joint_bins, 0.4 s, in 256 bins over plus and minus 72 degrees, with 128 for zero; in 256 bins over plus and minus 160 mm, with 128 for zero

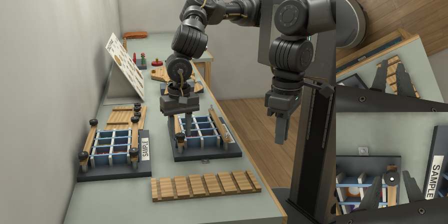R joints 99 -15 -118 54 -70 25 -103, 588 39 851, 0 0 -100, 99 -11 0, 40. L joints 119 45 -120 125 -72 12 106, 441 310 922, 0 0 -100, 86 50 0, 17. Torso joints 660. Base. Camera 982 857 1304, -37 -85 -39, -91 41 -4

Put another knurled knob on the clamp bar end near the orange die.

132 153 134 158 128 118 131 93 128 128 128 128 128 128 128 40 128 128 128 128
